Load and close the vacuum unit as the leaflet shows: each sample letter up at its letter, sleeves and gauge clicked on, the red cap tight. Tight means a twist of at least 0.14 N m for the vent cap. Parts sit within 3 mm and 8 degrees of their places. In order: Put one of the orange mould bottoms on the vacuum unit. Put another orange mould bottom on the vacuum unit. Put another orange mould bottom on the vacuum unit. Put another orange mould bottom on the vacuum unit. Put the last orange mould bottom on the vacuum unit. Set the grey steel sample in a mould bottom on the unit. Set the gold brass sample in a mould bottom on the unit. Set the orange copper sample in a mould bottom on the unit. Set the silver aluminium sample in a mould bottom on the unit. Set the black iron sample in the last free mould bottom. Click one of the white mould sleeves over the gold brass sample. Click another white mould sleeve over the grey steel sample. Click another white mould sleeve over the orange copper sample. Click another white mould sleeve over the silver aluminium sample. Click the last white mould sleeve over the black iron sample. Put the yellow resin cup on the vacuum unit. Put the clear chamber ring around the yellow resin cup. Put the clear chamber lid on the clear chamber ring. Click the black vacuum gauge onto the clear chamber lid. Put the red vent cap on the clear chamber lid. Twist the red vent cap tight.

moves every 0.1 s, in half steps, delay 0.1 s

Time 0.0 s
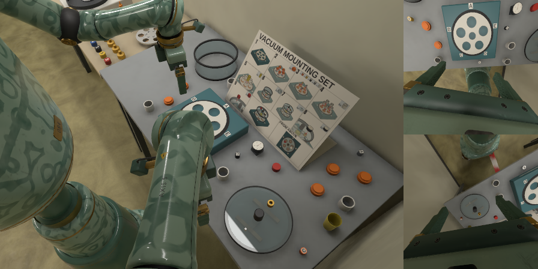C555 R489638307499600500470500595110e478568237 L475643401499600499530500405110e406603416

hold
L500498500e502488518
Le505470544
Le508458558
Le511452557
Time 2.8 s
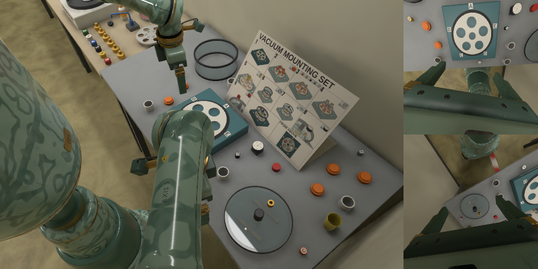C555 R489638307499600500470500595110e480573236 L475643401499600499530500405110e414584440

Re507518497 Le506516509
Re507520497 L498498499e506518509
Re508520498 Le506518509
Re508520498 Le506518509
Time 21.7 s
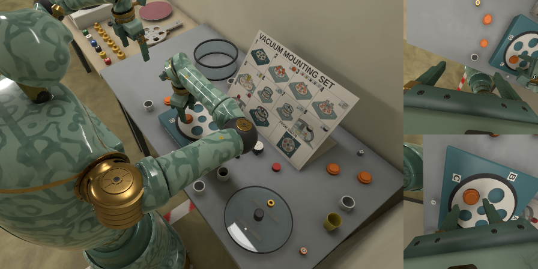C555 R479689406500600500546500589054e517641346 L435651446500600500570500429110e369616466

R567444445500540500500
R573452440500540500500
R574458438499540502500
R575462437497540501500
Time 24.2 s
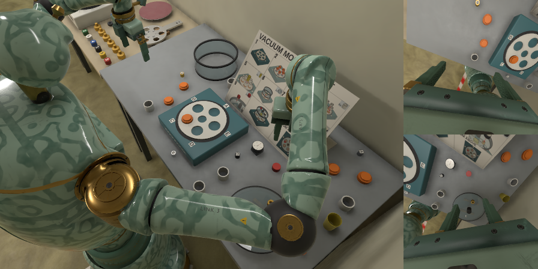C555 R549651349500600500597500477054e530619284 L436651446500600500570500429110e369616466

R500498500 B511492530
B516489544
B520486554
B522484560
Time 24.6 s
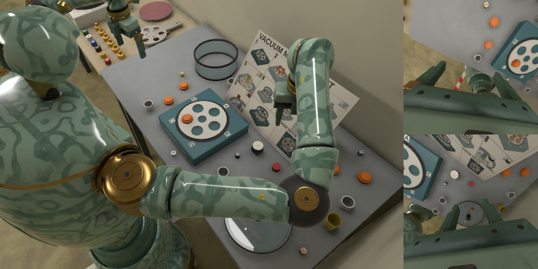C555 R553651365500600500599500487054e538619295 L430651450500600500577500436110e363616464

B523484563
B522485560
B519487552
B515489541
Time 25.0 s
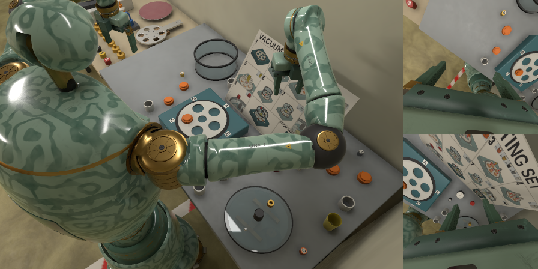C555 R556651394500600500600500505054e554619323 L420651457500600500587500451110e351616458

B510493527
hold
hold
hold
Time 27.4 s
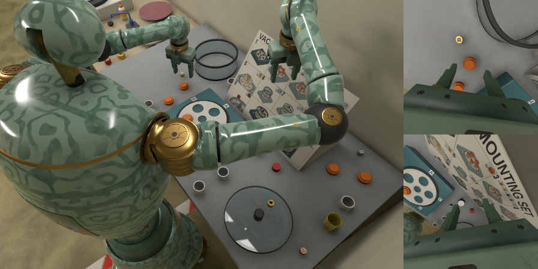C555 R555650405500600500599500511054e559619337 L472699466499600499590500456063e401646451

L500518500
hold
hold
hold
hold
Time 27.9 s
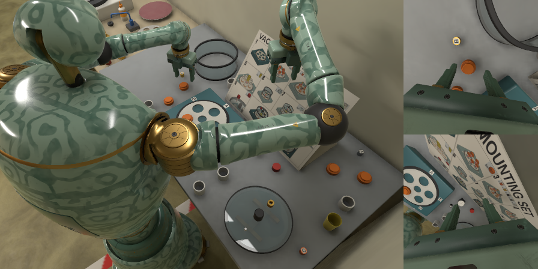C555 R555650405500600500599500511054e559619337 L472702466500600500590500456063e402649449

hold
L489512491
L482524484
L486532488
L496534495
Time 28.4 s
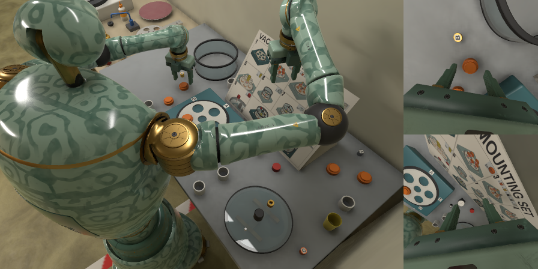C555 R555650405500600500599500511054e559619337 L470706464500600500590500456063e400651450

L499528497
L499520497
L500510500
hold
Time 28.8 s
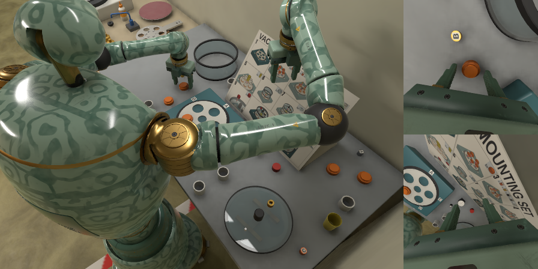C555 R555650405500600500599500511054e559619337 L470711464500600500590500456063e399654449

hold
L498498499500500500467
hold
hold
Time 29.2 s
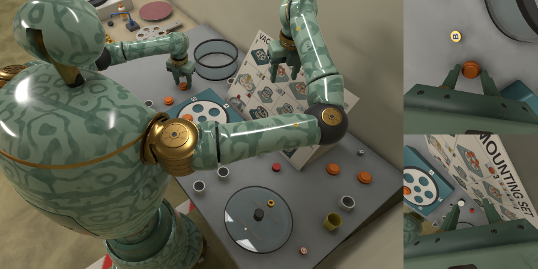C555 R555650405500600500599500511054e559619337 L470711464500600500590500456040e399654448

hold
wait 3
L500476500
L502452494
L505436470
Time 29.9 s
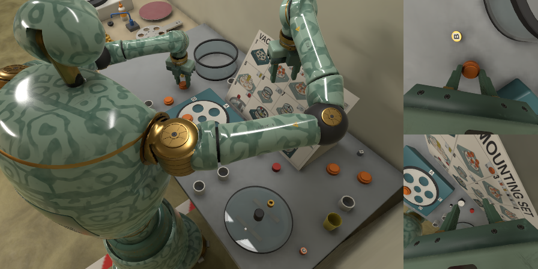C555 R555650405500600500599500511054e559619337 L470708464500600500590500456039e399654449

L511436443
L516442420
L519450405e522476500
L522458397
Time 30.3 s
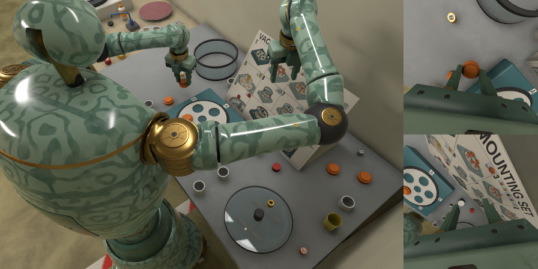C555 R555650405500600500599500511054e559619337 L473696451500600500590500456039e400647451

L521462394
L522468393
L522472393
L523476391e553478477
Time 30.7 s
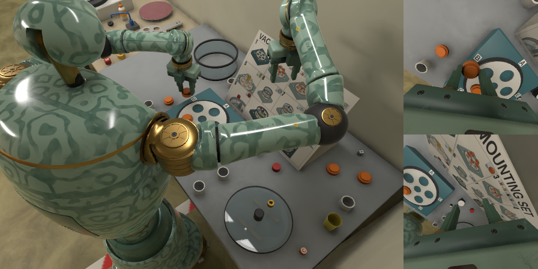C555 R555650405500600500599500511054e559619337 L477688429500600500590500456039e407641450

L523480391e555482471
L523486388e558482466
L522492393e557486461
L518510409e547502461
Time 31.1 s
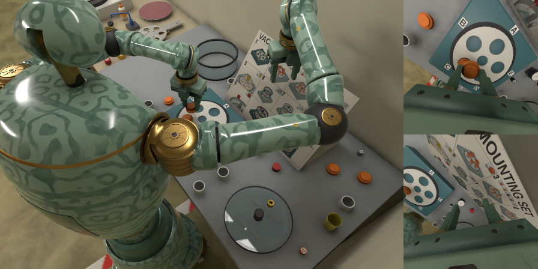C555 R555651405500600500599500511054e559619337 L482684406500600500590500456039e418636444

L514524431e535516465
L507534459
L502532487
L498520499
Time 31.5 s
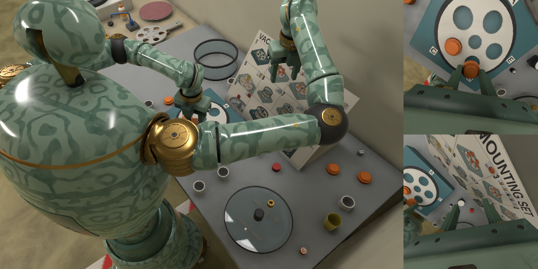C555 R555650405500600500599500511054e559619337 L485690394499600500590500456039e426638437

hold
hold
hold
hold
L504516501
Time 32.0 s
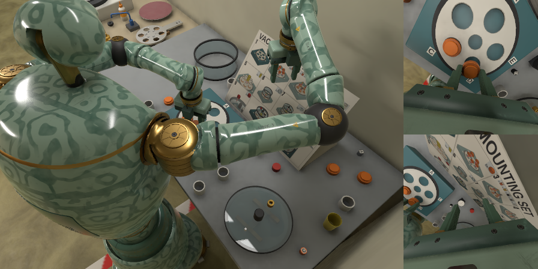C555 R555650405500600500599500511054e559619337 L485691394500600500590500456039e426640436

L507532500
L506532499
L501522498
L498516499
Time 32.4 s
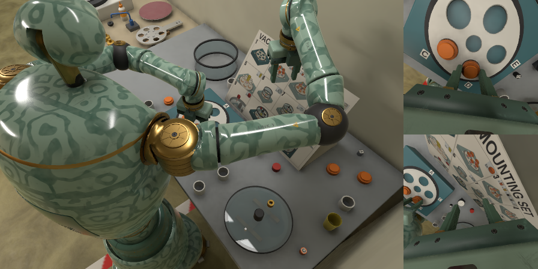C555 R555651405500600500599500511054e559619337 L486697394500600500590500456039e426644435

L498514499
L500510500
hold
hold
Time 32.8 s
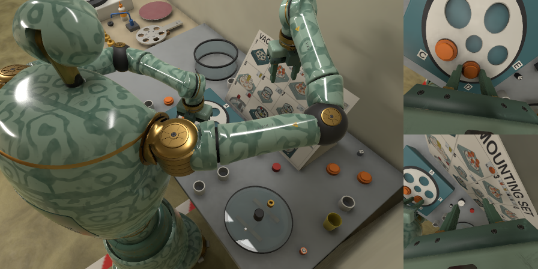C555 R555650405500600500599500511054e559619337 L486698394500600500590500456039e426645435

L500504500500500500515
L500502500
hold
L498498499
hold
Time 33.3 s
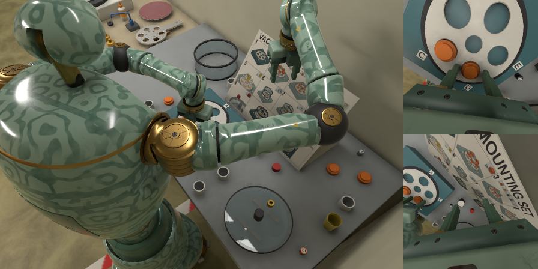C555 R555651405500600500599500511054e559619337 L486699394500600500590500456054e426645435

hold
hold
hold
L500480500e502492501
L497464505e500480507
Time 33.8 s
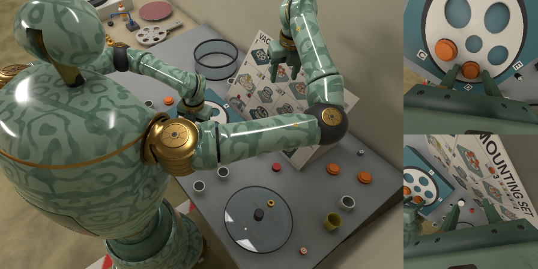C555 R555650405500600500599500511054e559619337 L486698394500600500590500456054e426645435

L481458526e484472525
L463460553500500500508e460474543
L452472574e442484553
L447488585e430496552
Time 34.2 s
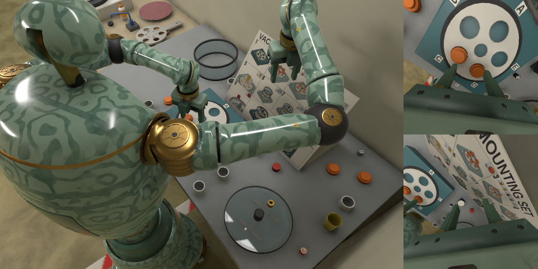C555 R555650405500600500599500511054e559619337 L481690402500600500590500456062e422641440

L444500590e423504548
L441504590e419510540
L441510590e419514533
L442516589e420516527
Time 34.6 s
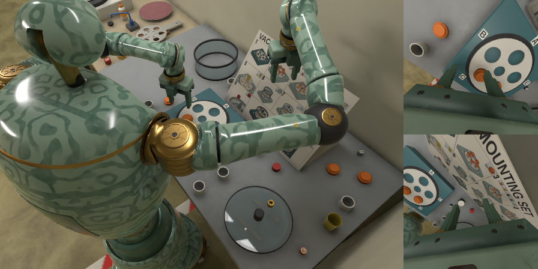C555 R555650405500600500599500511054e559619337 L469690421500600500590499456062e406641450

L443520587502500501500e425520520
L445526584e429524514
L455534569e442530505
L466542552
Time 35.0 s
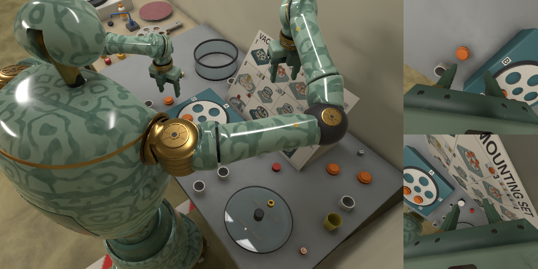C555 R555650405500600500599500511054e559619337 L458695439500600500590500456062e389646455

L481540528
L493534510
L500518500
L499506497
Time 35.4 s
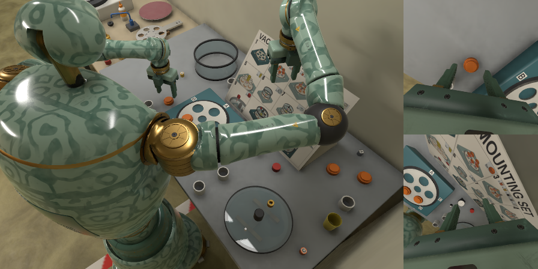C555 R555650405500600500599500511054e559619337 L455703444500600500590500456062e383652454

hold
hold
hold
L501522496
L502542494
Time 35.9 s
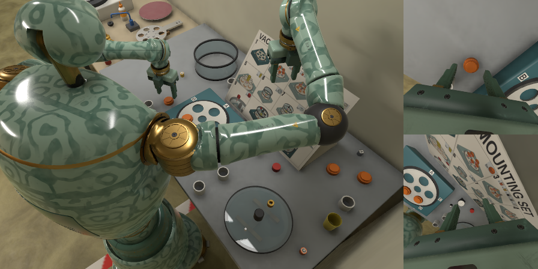C555 R555650405500600500599500511054e559619337 L455703444500600500590500456062e383652454

L499540494
L498524499
L498510499
hold
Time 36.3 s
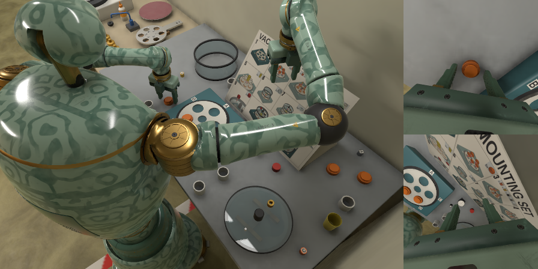C555 R555650405500600500599500511054e559619337 L455711443500600500590500456062e383657452

L501500498
L500500500500500500467
hold
hold
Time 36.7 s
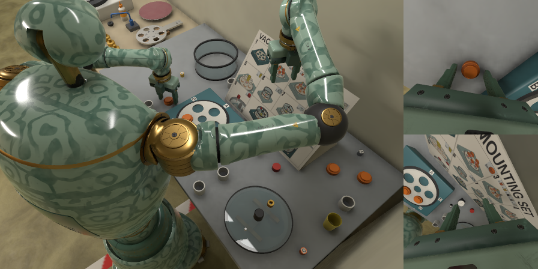C555 R555650405500600500599500511054e559619337 L455711443500600500590500456050e383657452

hold
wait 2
L498476499
L502452497
L519440486e525464509
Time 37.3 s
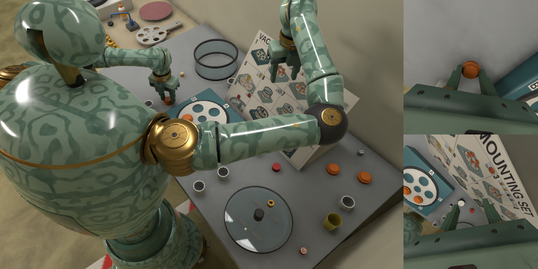C555 R555650405500600500599500511054e559619337 L455710443500600500590500456039e383656452

L537442472e546464503
L554446461e563464498
L563450455
L567454453
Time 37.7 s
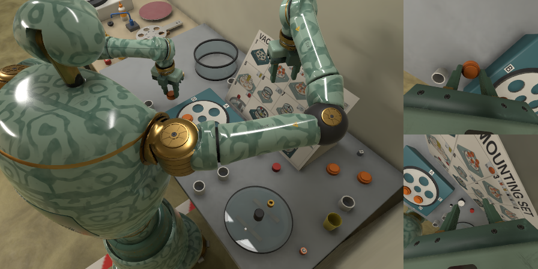C555 R555650405500600500599500511054e559619337 L462698438500600500590500456039e391648453

L568458451
L569464449
L568470451e574480467
L562484457e563494465
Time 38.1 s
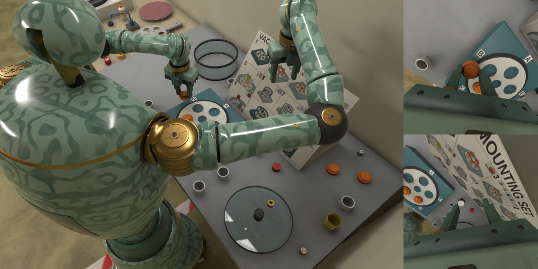C555 R555650405500600500599500511054e559619337 L476689428499600500590501456039e408640450

L549500465
L528516480
L509526494
L500520500
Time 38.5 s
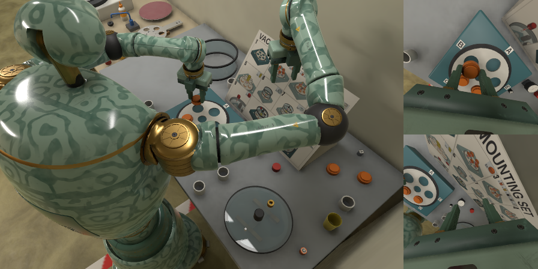C555 R555650405500600500599500511054e559619337 L487688421499600500590501456039e418640443

hold
L498500499
hold
hold
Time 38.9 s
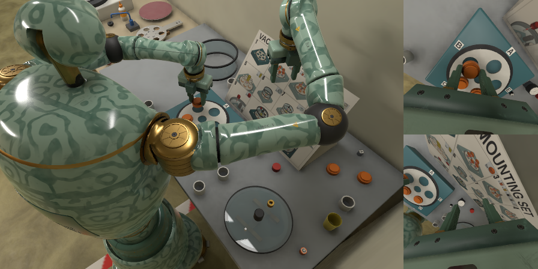C555 R555650405500600500599500511054e559619337 L487691421500600500590500456039e418642443

L498518499
L498534496
L498534496
L498522499
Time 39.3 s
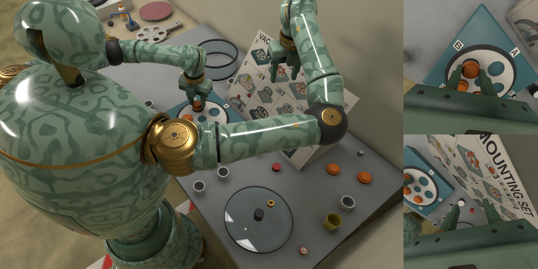C555 R555650405500600500599500511054e559619337 L486696420500600500590500456039e418644442

L500516500
L500514500
L498510499
L498506499
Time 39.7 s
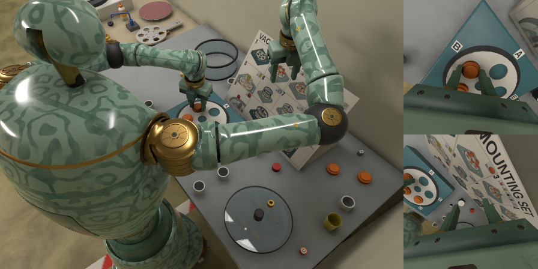C555 R555650405500600500599500511054e559619337 L486699421500600500590500456039e417647442

hold
hold
L498504499500500500515
L498502499
hold
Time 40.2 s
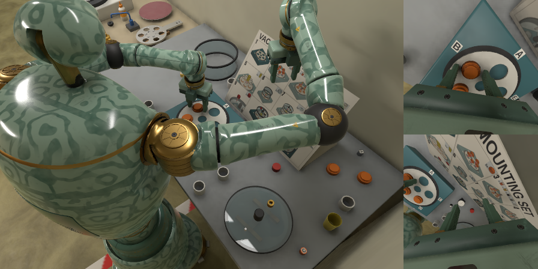C555 R555651405500600500599500511054e559619337 L486699421500600500590500456054e417647442

hold
hold
L500498500
hold
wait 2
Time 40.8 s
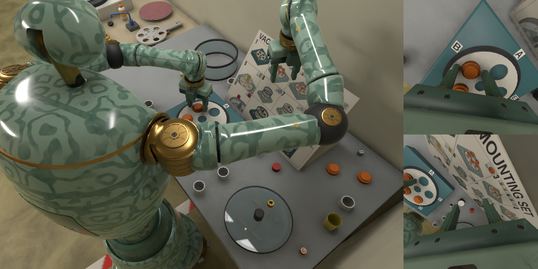C555 R555650405500600500599500511054e559619337 L486699421500600500590500456054e417647442

R517496478500500500508 L498482499
R537492455e503490452 L494464501
R550494430e501490432 L476452518e479476522
R552500417 L453454539
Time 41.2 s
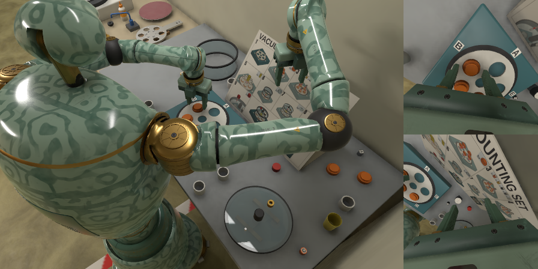C555 R560650399500600500599500511062e560618332 L486694421500600500590500456054e417645443

R547506409 L433468559
R545512405 L422484569
R543518404 L420494572e414502537
R543524404 L418498571e414506530
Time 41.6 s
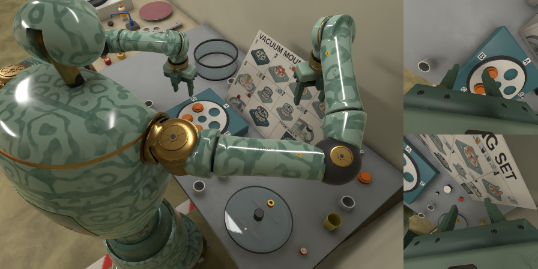C555 R571652380500600500599500512062e558620314 L472689434501600500590500456054e404641451

R544528407 L418500571e414506523
R547532409 L418500571e414504518
R551536414 L419500569e419504511
R557542420 L425498563e426502507
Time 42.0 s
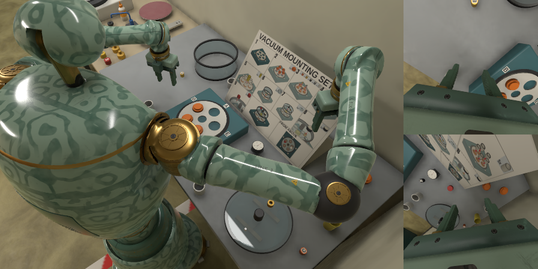C555 R580658360500600500599500511062e553623298 L455689449501600500590500456054e385642456

R565548433 L440498552e443500503
R573552443498500499500 L455498540e458498502
R578556458 L476498522e478498500
R582560470
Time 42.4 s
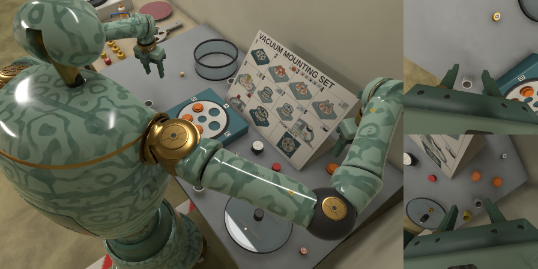C555 R595669347500600500599500512062e550624291 L443688459500600500590500456054e372643457

R583564482
R581566493
R575572501
R566576505
